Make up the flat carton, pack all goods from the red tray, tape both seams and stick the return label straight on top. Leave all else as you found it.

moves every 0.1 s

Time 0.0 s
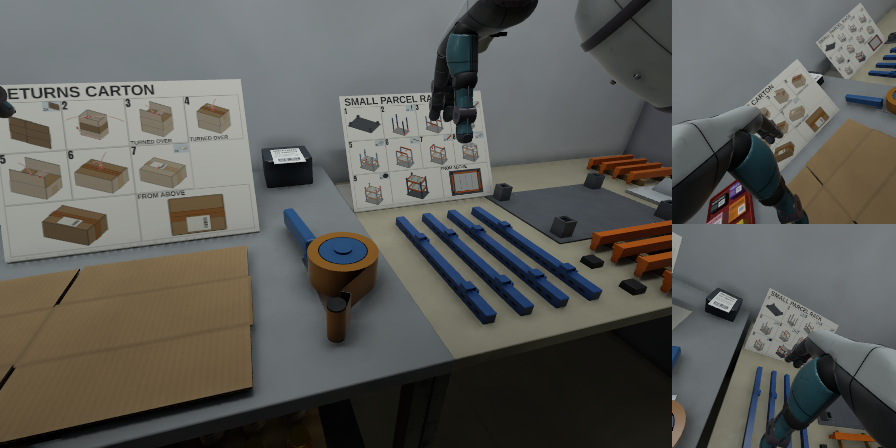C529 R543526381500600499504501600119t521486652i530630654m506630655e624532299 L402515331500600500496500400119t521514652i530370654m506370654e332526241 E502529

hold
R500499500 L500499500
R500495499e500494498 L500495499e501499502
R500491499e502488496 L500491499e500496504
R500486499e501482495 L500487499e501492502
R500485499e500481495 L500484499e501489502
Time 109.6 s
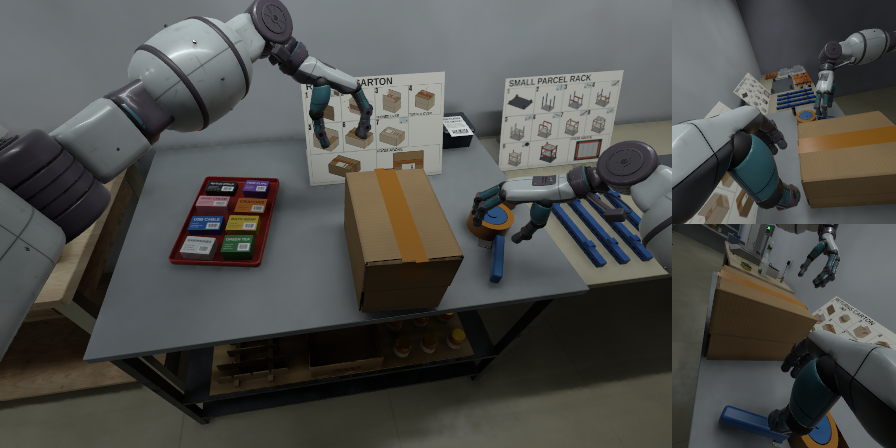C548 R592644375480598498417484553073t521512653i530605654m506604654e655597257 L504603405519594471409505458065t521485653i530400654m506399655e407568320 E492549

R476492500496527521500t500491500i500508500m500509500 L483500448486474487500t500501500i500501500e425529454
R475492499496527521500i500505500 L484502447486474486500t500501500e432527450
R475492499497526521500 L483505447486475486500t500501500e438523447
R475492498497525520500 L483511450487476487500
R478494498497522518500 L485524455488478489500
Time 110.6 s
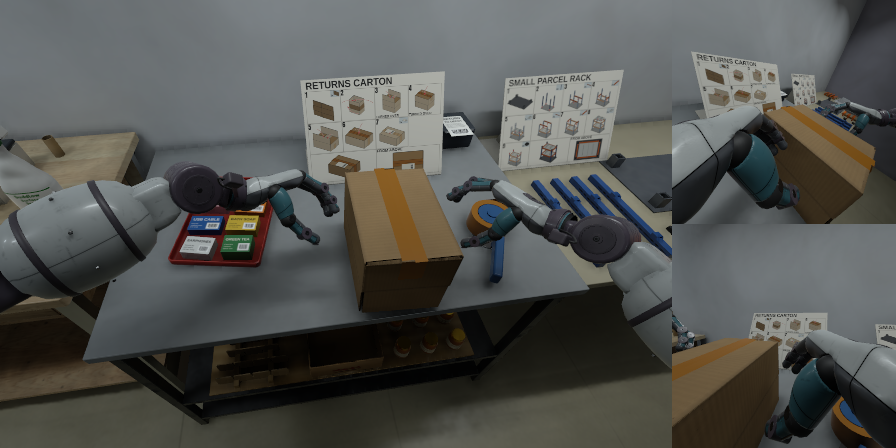C548 R570637375435573521492466594090t521503653i530613654m506613654e651610233 L493629362570566473462502407063t521484653i530401654m506400655e361591274 E492549

R494497500500505504500e495507495 L497535488497495498500e498514484
R499500500500502501500 L499511497
hold
hold
R493504499 L509503500
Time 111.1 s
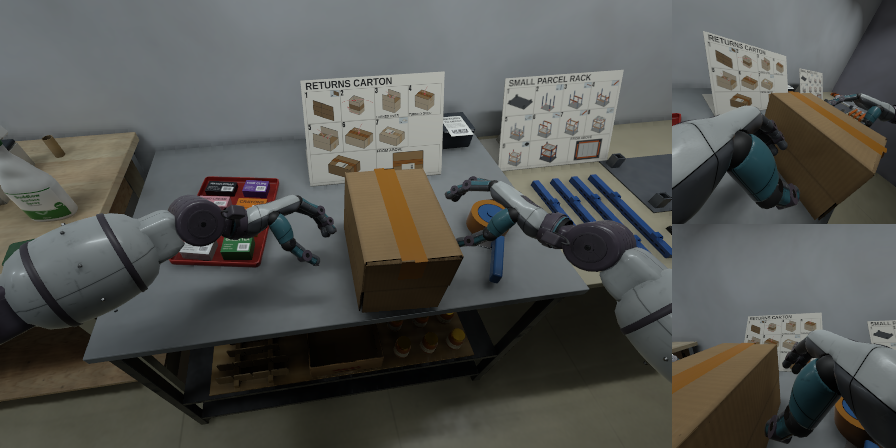C548 R568636375434571524497466594090t521503653i530613654m506613654e649611232 L492638360572564474467500406063t521484653i530401654m506400655e361595270 E492549

R485507498500499500500 L518506501500499500500
R482509498 L522507501
R485506499 L519505501
R487502499 L515503501
R489501499 L511501500
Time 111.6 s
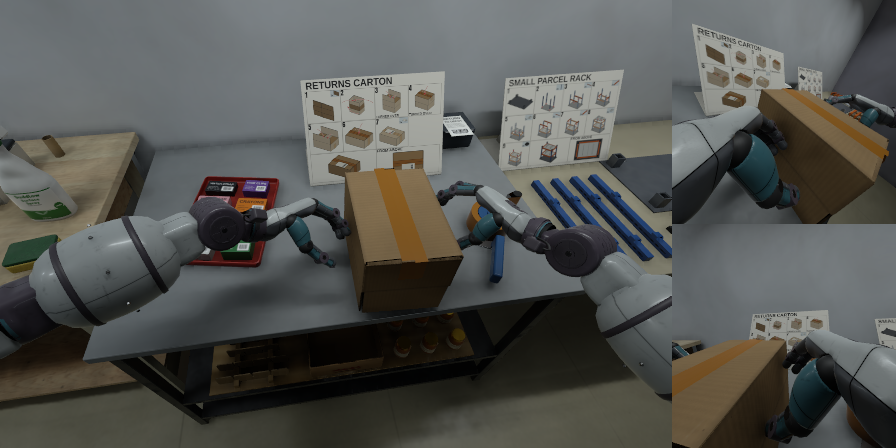C548 R561639374434571523496466594090t521503653i530613654m506613654e645617233 L501641360572564475467500406063t521484653i530401654m506400655e366599274 E492549

R494501499 L506500500
Rt503500501 Li501497501
R497502499t505499501 Li502495501
Rt506499501 Li502493501
L504500499i502492501
R496500499t507499501i502501501 L505499499i502491501
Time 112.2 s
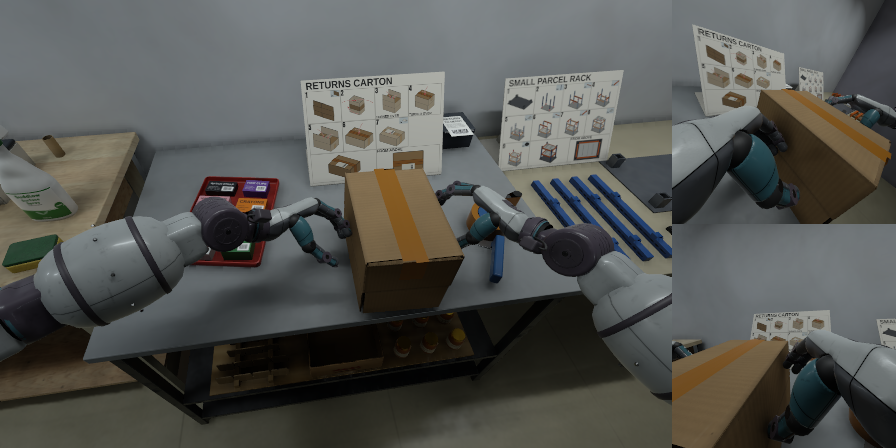C548 R560639374434571523496466594090t518503653i529613654m506613654e645617233 L502641361573564476468500405061t521484653i529405654m506400655e366599274 E492549

R495498499t508499501 L506496499i503490501
R495490500498500501500t509498500i503501500 L506488499i503489501
R495482500495500502500t508498501i502502500 L505480499i503488501e499491506
R495476501488499503500t505504500i502498500m500498500 L505475499i504487501e498489507
R495477502480499505500t505509501i501494501m500496501 L505475499i504487501e499490507
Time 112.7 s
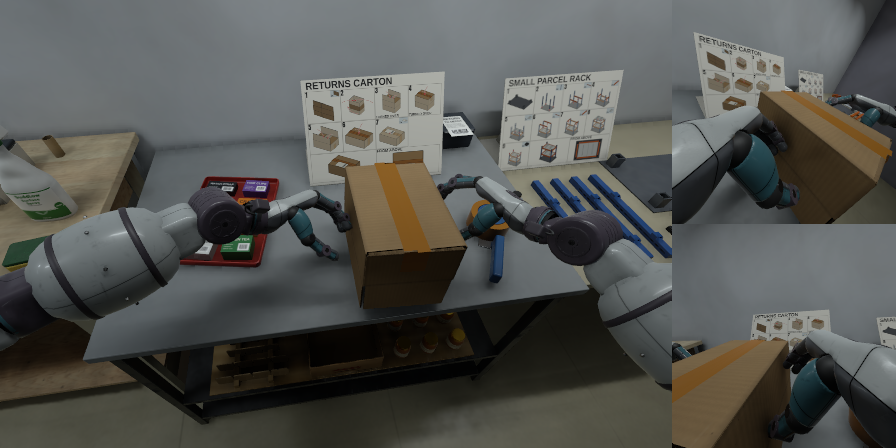C548 R560633374433572518497473596089t517504654i528614655m506613654e646615237 L501634361572565476469500405061t521484653i529405654m506400655e365596275 E492549

R496479503475499506500t505511500i501492500 L506477500i504486501e500492507
R496482503474499507500t506508500i502492500m500498500 L506478500e500492507
R496486503474500508500t507504501i502494501m500501500 L506482500i504486500
R496489502474501509500t507499501i503497501 L505485499i505485500
R496492501474502509500t507497501m500502500 L506488499500503499500
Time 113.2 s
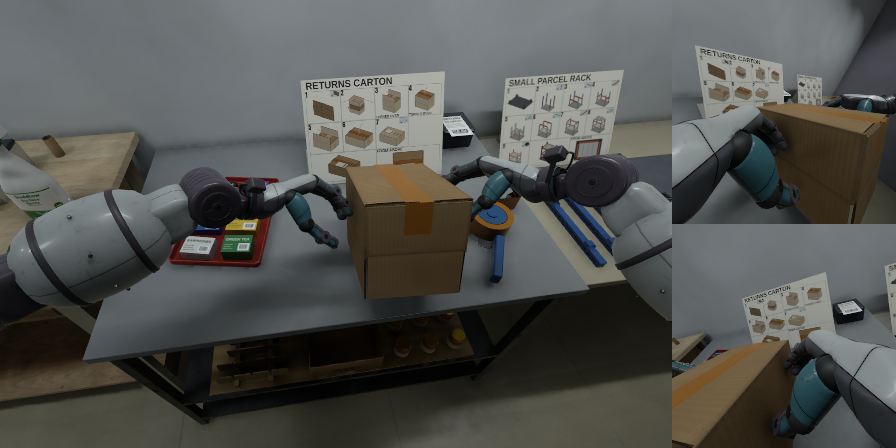C548 R560623375424564488498516599081t515510653i527612655m506610655e650606253 L501625361572565476469500405062t521484653i529402655m506400655e364592277 E492549

R495495501474502510500t507496500i503499500m500502500 L506491499
R495499501475503510500t507495500 L506494500i504486500
R495503500475504511500i503500500
R495505499476506511500t506495500 L507500499
R494508498476507511500m500501500 L507502499
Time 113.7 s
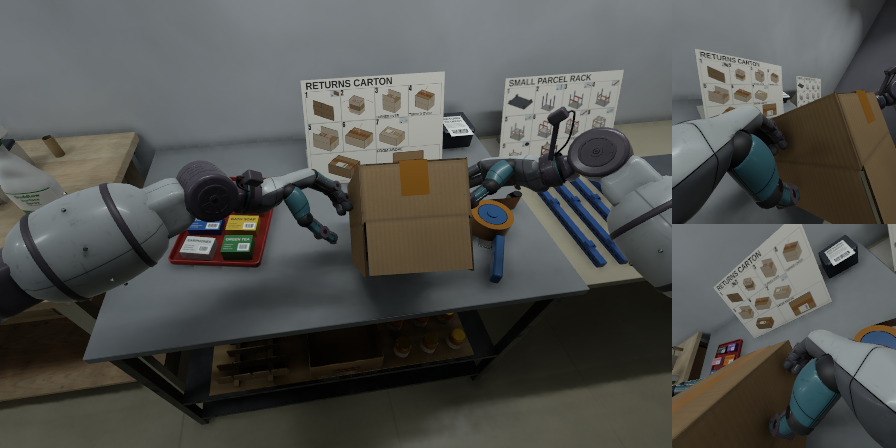C548 R560621376413541471499556583084t516508653i528613654m506612655e648605262 L501623362572564476469499405063t521484653i530401654m506400655e364591277 E492549

R494509497476508510500t505495501 L507504499501503499500
R493511497476509510500 L507506499
R493513497476510509500i502500500 L507509498i505486500
R492514496476510508500 L507510498500503500500
R492513495477511507500 L507510498
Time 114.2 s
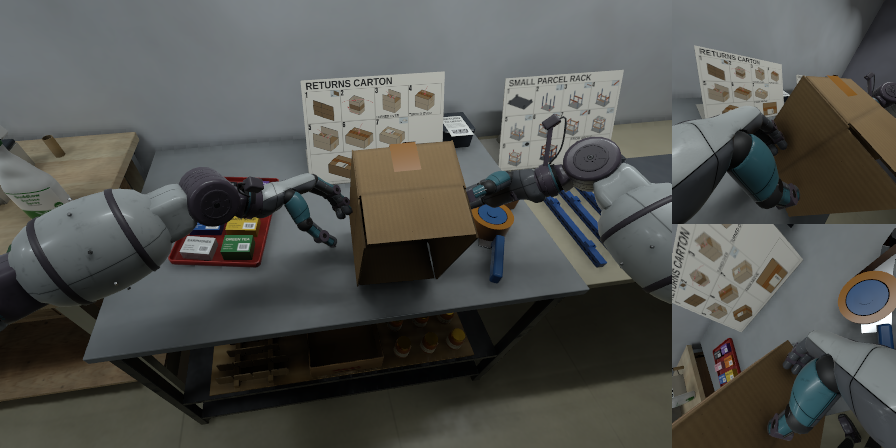C548 R560626376404515476500585553086t518507654i529613654m506613655e646607263 L501626362572565475468500405063t521484653i530400654m506400655e364593277 E492549

R492512495477512505500 L507508499
R492509495476512504500 L507506499500503499500
R492505496476511502500 L507503499
R492503496476511500500
R493501496476512499500 L507501499
